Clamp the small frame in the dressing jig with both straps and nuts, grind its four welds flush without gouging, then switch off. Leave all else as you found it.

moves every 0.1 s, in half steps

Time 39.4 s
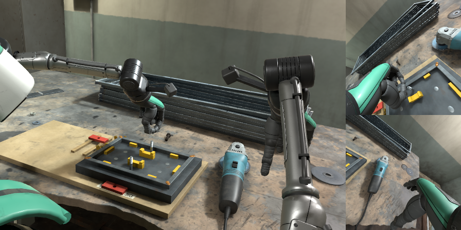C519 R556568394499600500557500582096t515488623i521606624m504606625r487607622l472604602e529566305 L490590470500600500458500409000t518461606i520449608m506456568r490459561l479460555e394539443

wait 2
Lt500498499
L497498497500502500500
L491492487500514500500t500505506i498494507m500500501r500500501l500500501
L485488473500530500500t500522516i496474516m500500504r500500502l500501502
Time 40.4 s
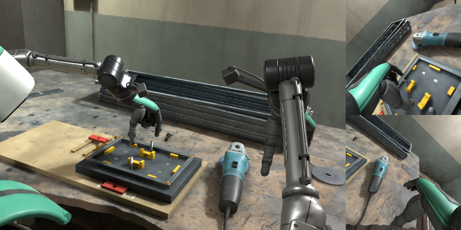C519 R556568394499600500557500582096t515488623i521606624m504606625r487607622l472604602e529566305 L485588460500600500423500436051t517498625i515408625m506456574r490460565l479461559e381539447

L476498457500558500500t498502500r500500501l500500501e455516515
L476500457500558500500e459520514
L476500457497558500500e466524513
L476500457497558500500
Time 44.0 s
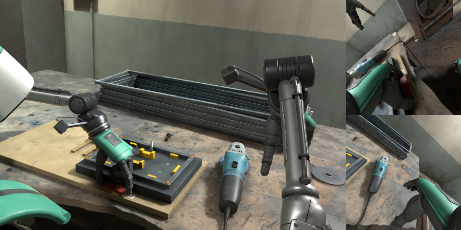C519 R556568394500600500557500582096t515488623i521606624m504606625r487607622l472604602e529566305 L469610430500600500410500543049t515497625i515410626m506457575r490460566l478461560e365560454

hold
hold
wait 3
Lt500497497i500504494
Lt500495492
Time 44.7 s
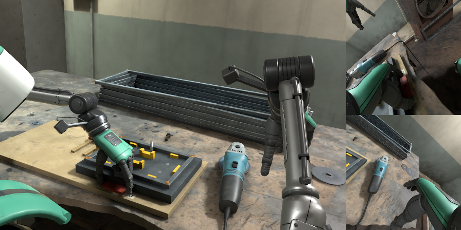C519 R556568394499600500557500582096t515488623i521606624m504606625r487607622l472604602e529566305 L469610430500600500410500543047t515496624i515411625m506457575r490460566l478461560e365560454

Li500504492
Lt500497494i500504493
Lt500495491i500504493
Lt500494491i500504492
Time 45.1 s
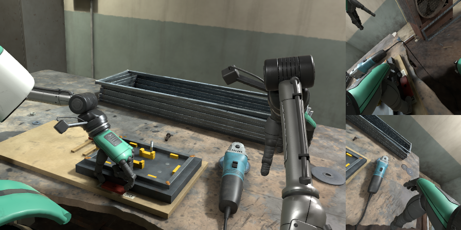C519 R556568394499600500557500582096t515488623i521606624m504606625r487607622l472604602e529566305 L469610430500600500410500543038t515490615i515418614m506457575r490460566l478461560e365560454

Lt500495492i500504493
Lt501495496i501505496
Lt501495498i501505498
Lt501496499i501504500
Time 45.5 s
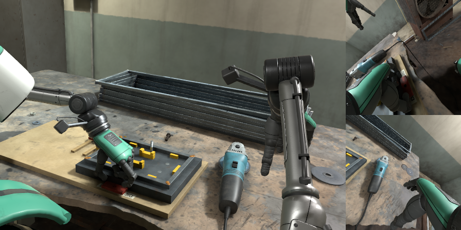C519 R556568394499600500557500582096t515488623i521606624m504606625r487607622l472604602e529566305 L469610430500600500410500543028t516483607i516424608m506457575r490460566l478461560e365560454

Lt501495500i501505500
Li500505500
Lt500497500i500505500
Li500505500
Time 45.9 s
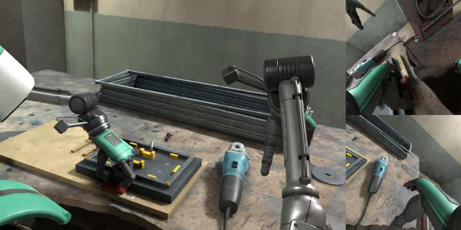C519 R556568394499600500557500582096t515488623i521606624m504606625r487607622l472604602e529566305 L469610430500600500410500543020t517478607i517430608m506457575r490460566l478461560e365560454

Lt500499500i501505500
Lt501497500i501505500
Lt501496500i501505500
Lt500496500i500505500
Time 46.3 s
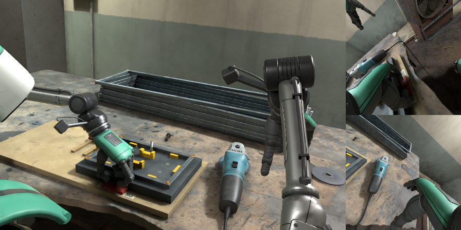C519 R556568394499600500557500582096t515488623i521606624m504606625r487607622l472604602e529566305 L469610430500600500410500543014t517475607i518436608m506457575r490460566l478461560e365560454

Lt500496500i500505500
Lt500496500i500505500
Lt500496500i500505500
Lt500496500i501505500
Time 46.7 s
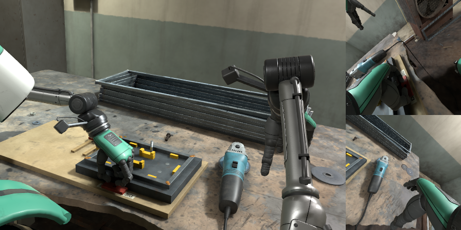C519 R556568394499600500557500582096t515488623i521606624m504606625r487607622l472604602e529566305 L469610430500600500410500543006t517470607i518441608m506457575r490460566l478461560e365560454

Lt500496500i501505500
Lt500496500i501505500
Lt500496500i500505500
Lt500496499
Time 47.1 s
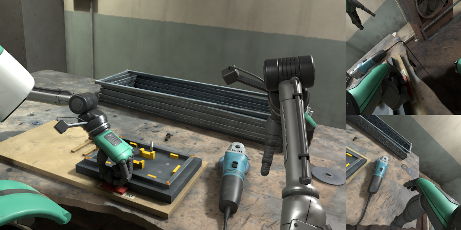C519 R556568394499600500557500582096t515488623i521606624m504606625r487607622l472604602e529566305 L469610430500600500410500543000t517465607i519447608m506457575r490460566l478461560e365560454

L500502500t500496499
Lt500496499
Lt500496500
Lt500496500
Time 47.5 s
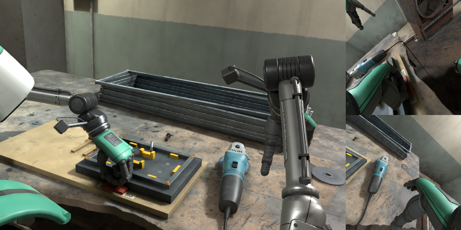C519 R556568394500600500557500582096t515488623i521606624m504606625r487607622l472604602e529566305 L469610430500600500410500543000t517461606i519448609m506457574r490460566l478461560e365560454

Lt500498500i500501499
Lt501498499i501503498m500500498r500500499l501500499
Lt501498498m500500497r500500497l501500497
Lm500500497
Lm500500497r500500497l500500497
L499498498500500500500m500500497r500500497l500499498
L499492498r500499498
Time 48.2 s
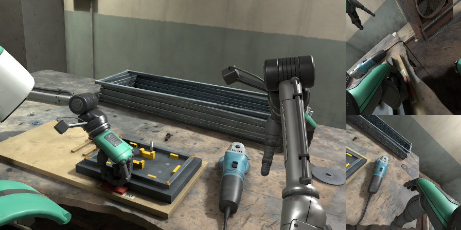C519 R556568394499600500557500582096t515488623i521606624m504606625r487607622l472604602e529566305 L469610430500600500410500543000t518460606i520449608m506456570r490460562l479461556e365560454

L499484498505500496500m500500498l500499499
L497478497515500493500
L496478495521500490500
L496480495522500489500t500499499r499500499
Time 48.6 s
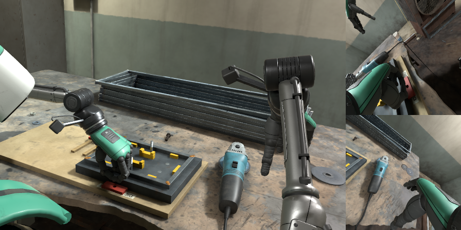C519 R556568394499600500557500582096t515488623i521606624m504606625r487607622l472604602e529566305 L469606430504600509410500543000t518460606i520449608m506456568r490459561l479460555e363558453

L497488497519500492500
hold
L500498500
hold
hold
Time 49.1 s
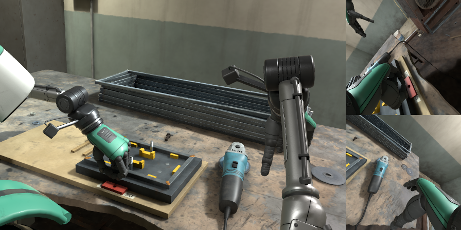C519 R556568394499600500557500582096t515488623i521606624m504606625r487607622l472604602e529566305 L468605430508598517410500543000t517461606i520449608m506456568r490459561l478460555e362556453

Lt500499501i499500501
Lt501507508i497489511m500500501
Lt500525518i495467519m500500502r500500502
Lt499543517i495453514l500500502
Lt498539509i498459503m500500502r500499503
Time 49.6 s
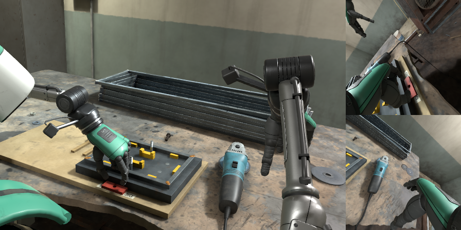C519 R556568394499600500557500582096t515488623i521606624m504606625r487607622l472604602e529566305 L468605430508598517410500543032t518484624i514417627m506456570r490459562l478460556e362556453

Lt499525500i501478497m500500505r500500502
Lt498513497i501491498m500500504r500500502l500500502
Li501497499r500500502
Lr500500502
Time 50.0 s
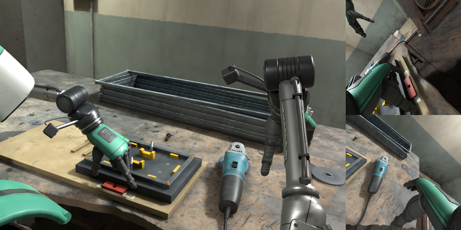C519 R556568394499600500557500582096t515488623i521606624m504606625r487607622l472604602e529566305 L468605430508598517410500543070t515511623i515396624m506457574r490459564l478460558e362556453

Lt500491501i500504501r500501502l501501501
L500502497499500498500t500489501i500509501l501501501
L500504497t500488501i500511501
L500506500500500497500t500498501i500499500r500500499
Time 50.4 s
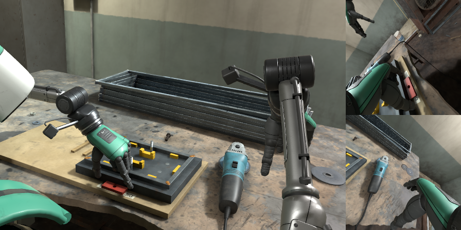C519 R556568394499600500557500582096t515488623i521606624m504606625r487607622l472604602e529566305 L469605429509598516410501543054t515501624i515407627m506457574r490460566l479461559e362556453

L500506500t500493501i500503500m500500498r500500498l500500498
L500508500t500497500i500497499m500500501r501500500l501500500
L499508498t500499499i500500499m500500501r500500501l500500501
L499506498t500500499i500498498m500500501r500500501
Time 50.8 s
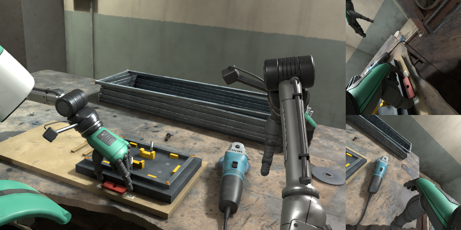C519 R556568394499600500557500582096t515488623i521606624m504606625r487607622l472604602e529566305 L469607430510598517410501543051t515497625i515406626m506457574r490460566l479461559e362557453

L500506500i500501499
L500504500i500503500
L500504500t500494500i500506501m500500499r500500499l501500499
L500504500t500501500i500502500m499500500r500500499l501500500
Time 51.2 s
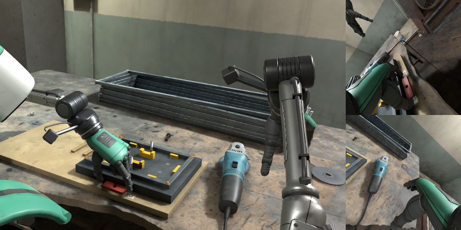C519 R556568394499600500557500582096t515488623i521606624m504606625r487607622l472604602e529566305 L469608430509598517410501543048t515496624i515409626m506456574r490460566l479461560e362558453

Lt500501500m499500500r499500500
Lm500500501r500500501
hold
Lm501500500
hold
L499502498
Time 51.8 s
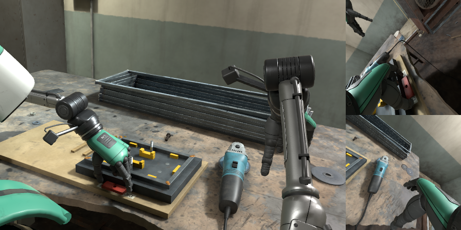C519 R556568394499600500557500582096t515488623i521606624m504606625r487607622l472604602e529566305 L469608430510598517410501543049t515497624i515409625m506456574r490460567l479461560e362558453

L499508498
L497510500
L498512501
L500500500t500501500
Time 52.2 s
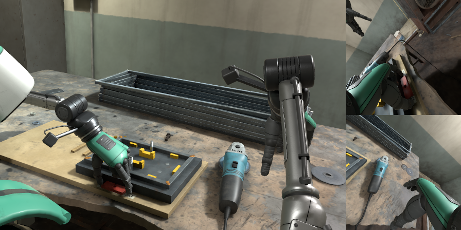C519 R556568394500600500557500582096t515488623i521606624m504606625r487607622l472604602e529566305 L469609429510598517410501543049t515497624i515409625m507457574r490460567l479461560e362558453

hold
hold
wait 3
Lt500498500i500502500
Lt500495500i500505500
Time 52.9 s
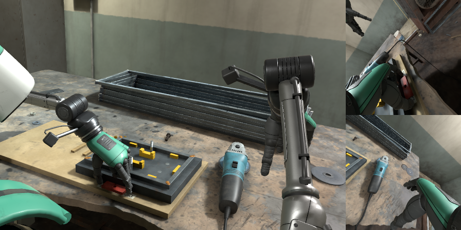C519 R556568394499600500557500582096t515488623i521606624m504606625r487607622l472604602e529566305 L469609430509598517410501543049t515497624i515410625m507457574r490460567l479461560e362558453

Li500505500
Lt500495500i500505500
Lt500495500i500505500
Lt500495500i500505500
Lt500495500i500501500
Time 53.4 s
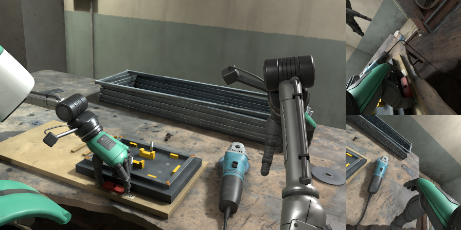C519 R556568394499600500557500582096t515488623i521606624m504606625r487607622l472604602e529566305 L469609430509598517410501543041t515492624i515416625m507457574r490460566l479461560e362558453

Lt500496500i500504500r500500499
Lt501491500i501509500m500500497r500500497l500500498
L500502500t501487500i501514499l500500497
Lm500500497r500500497
L498504501t501485499i501513499m500500497r500500497l501500497
Lm500500497r500500497
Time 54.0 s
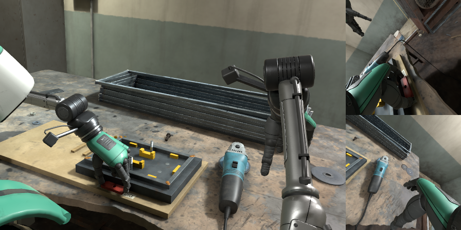C519 R556568394500600500557500582096t515488623i521606624m504606625r487607622l472604602e529566305 L469609430510598517410501543040t515492624i515418625m507456571r490460563l479461557e362558453

L500502500m500500497r500500497l501499498
Lm500500497r500500497l500500498
hold
Lm500500497r500499497l500500498
hold
Lm500500497l500499498
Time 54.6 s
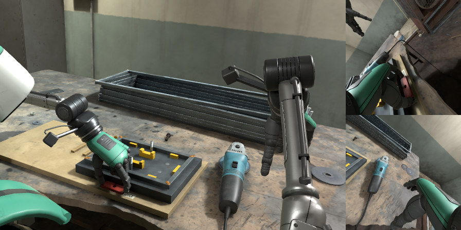C519 R556568394499600500557500582096t515488623i521606624m504606625r487607622l472604602e529566305 L469609430510598517410501543039t514491624i515418625m507456565r490459558l479460553e362558453

hold
L498500501t502486499m500499498r499499499l500499499
L498496501
L500492500
L500486500r500498499l500499499
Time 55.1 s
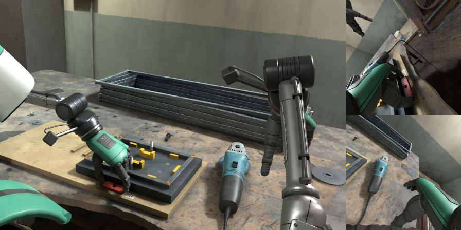C519 R556568394499600500557500582096t515488623i521606624m504606625r487607622l472604602e529566305 L469608430510598517410502543035t515488624i515421625m507455563r490458557l478459551e362558453

L500482500t500490499i500508499m500500501r500499500l500499500
L500476500t500493500i500508499
L500470500t500492499i500508499m500500502r500500501l501500501
L500466500t500492499i500508499m500500501
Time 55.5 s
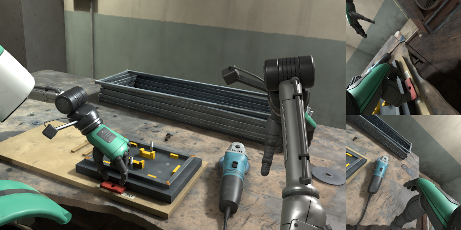C519 R556568394499600500557500582096t515488623i521606624m504606625r487607622l472604602e529566305 L469604430509598517410501543019t516477624i516432624m507455564r490457557l478458551e362557453

L503464503500496500500t499500501i499499501m500501511r500502509l501503508
L503478503t499500501i499500501
L501492502t500499501i500501501
Lt500496500
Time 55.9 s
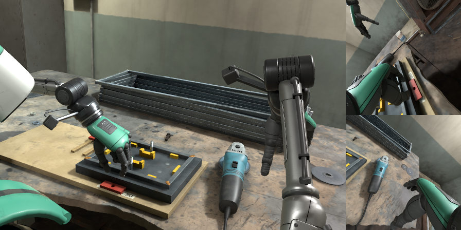C519 R556568394499600500557500582096t515488623i521606624m504606625r487607622l472604602e529566305 L469599430509598517409501541015t515475624i515434625m507457574r490459565l479461559e362555453

Lt500495500i500504500
Lt500496500i500504500
Lt500496500i500504500
Lt500497500i501504500
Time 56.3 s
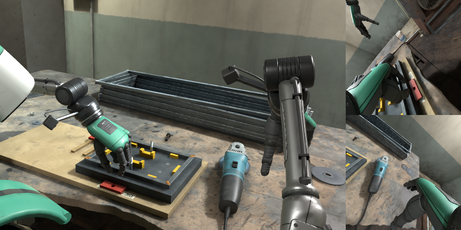C519 R556568394499600500557500582096t515488623i521606624m504606625r487607622l472604602e529566305 L469599430509598517409501541007t515469624i515438625m507456575r490459566l479461559e362555453

Lt500497500i501504500
Lt500496500i501504500
Lt500496500i500504500
Lt500496500i500504500
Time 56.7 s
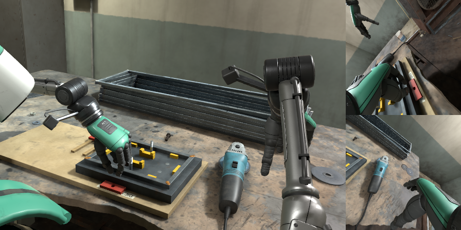C519 R556568394499600500557500582096t515488623i521606624m504606625r487607622l472604602e529566305 L469599430509598517409501541000t515465624i516443625m507456575r490459566l479461559e362555453

Lt500496500i500504500
Lt499496500i500505500
L493502504t500506500i499492500
L478508508498500501500t500512500i499486499
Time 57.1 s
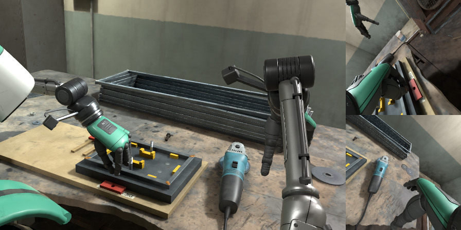C519 R556568394499600500557500582096t515488623i521606624m504606625r487607622l472604602e529566305 L469600430509598517409501541000t515462624i516446626m507456575r490459566l479461559e362556453

L466512513497500503500t500518500i499480499
L462514514495500504500t500518500i499480500
L468516512t500516500i500484500
L477518507498502504500i500490500
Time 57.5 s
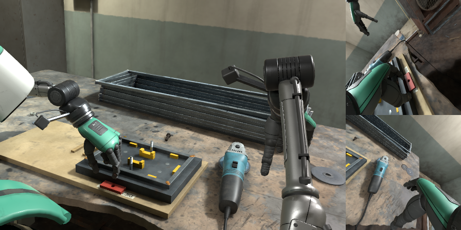C519 R556568394499600500557500582096t515488623i521606624m504606625r487607622l472604602e529566305 L462603433507599515409501541029t515483624i515422625m507456575r490459566l479461559e355558453

L485518505
L493518504
L497516503t500501500
hold
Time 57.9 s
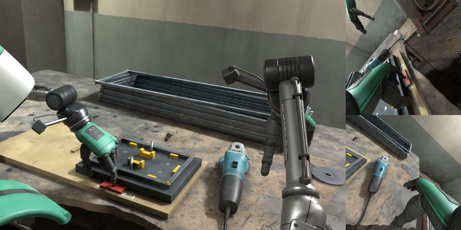C519 R556568394499600500557500582096t515488623i521606624m504606625r487607622l472604602e529566305 L460606434506599514409500542036t515488624i515418625m507456575r490459566l479461559e353560452

hold
hold
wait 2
L499502498
L499506498
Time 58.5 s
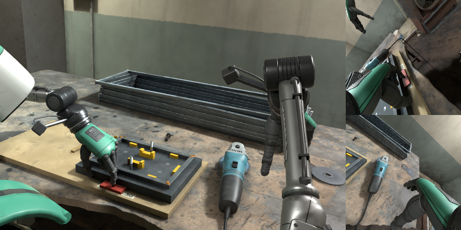C519 R556568394499600500557500582096t515488623i521606624m504606625r487607622l472604602e529566305 L459607434506599514409499542037t515489624i515418625m507456575r490459566l479461559e353560453

L500510500
L500510500
L500510500
L500498500
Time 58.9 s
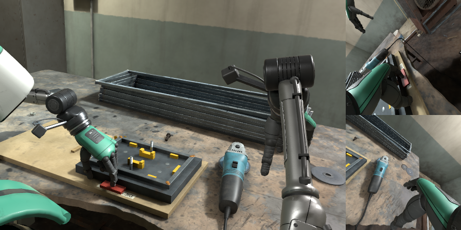C519 R556568394500600500557500582096t515488623i521606624m504606625r487607622l472604602e529566305 L460608434507599514409500542037t515489624i515418625m507456575r490459566l479461559e353561453

hold
hold
hold
hold
hold
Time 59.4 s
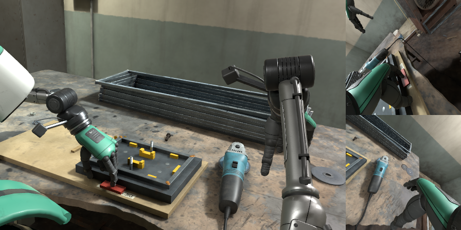C519 R556568394499600500557500582096t515488623i521606624m504606625r487607622l472604602e529566305 L460608434506599514409500542037t515489624i515418625m507456575r490459566l479461559e353561453

L500502500499498498500
L497504500
L484504506
L469504510
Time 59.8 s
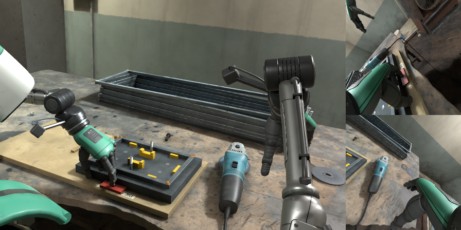C519 R556568394499600500557500582096t515488623i521606624m504606625r487607622l472604602e529566305 L458608434507599514409501541038t515489624i515416625m507456575r490459566l479461559e352561452

L459502517
L452502520i500503500
L447502521
L447502521i500504501
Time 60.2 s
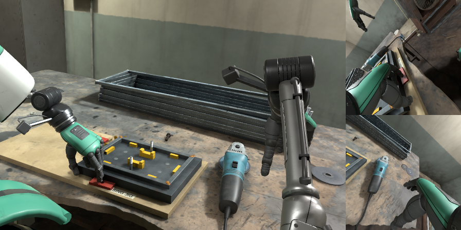C519 R556568394499600500557500582096t515488623i521606624m504606625r487607622l472604602e529566305 L448608438507599514409501541038t515489624i515415625m507456575r490459566l479461559e342563450

L447502524i501505501
L447502524
L445502525i501506500
L445504525
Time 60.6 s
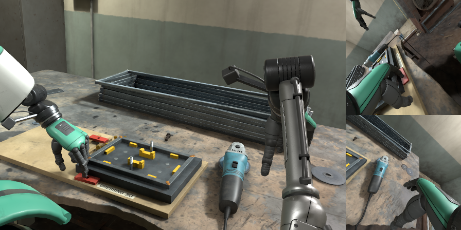C519 R556568394499600500557500582096t515488623i521606624m504606625r487607622l472604602e529566305 L437608443508599514409501541037t515489624i515417626m507456575r490459566l479461559e331565445

L445504525
L447504524
L447504524
L447502524
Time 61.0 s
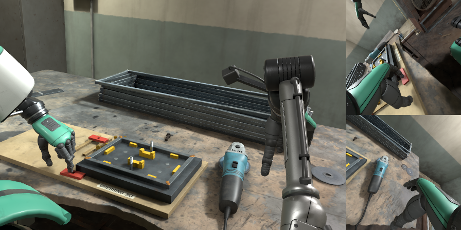C519 R556568394499600500557500582096t515488623i521606624m504606625r487607622l472604602e529566305 L427608448508599514409501541037t515489624i515418626m507456575r490459566l479461559e322566439

L455502530
L466504537501500502500
L483504541i500504499
L495504544
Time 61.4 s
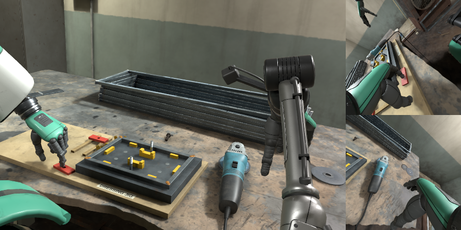C519 R556568394500600500557500582096t515488623i521606624m504606625r487607622l472604602e529566305 L421608455508599514409501541036t515489624i515420625m507456575r490459566l479461559e318567435

L502504543
L504502539i500501500
L504502523i500500501
L502500509i500499501
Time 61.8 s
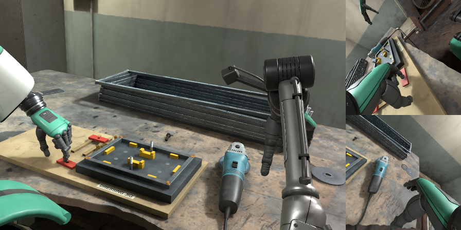C519 R556568394500600500557500582096t515488623i521606624m504606625r487607622l472604602e529566305 L422608461507599514409501542035t515489624i515421625m507456575r490459566l479461559e320567437

L500490503i500498501
L501478502501496502500i500497500
L504476499498484501500
L505484496497470500500i500498500
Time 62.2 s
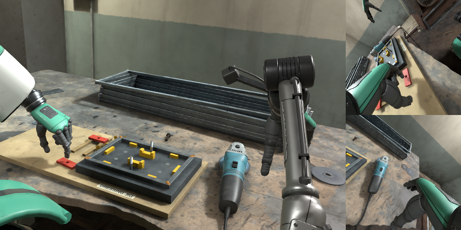C519 R556568394499600500557500582096t515488623i521606624m504606625r487607622l472604602e529566305 L422605461506599514406501534036t515489624i515419625m507456575r490459566l479461559e320566437

L507492496496458498500
L510494497495450497500
L512494495493448498500
L509494495493448498500
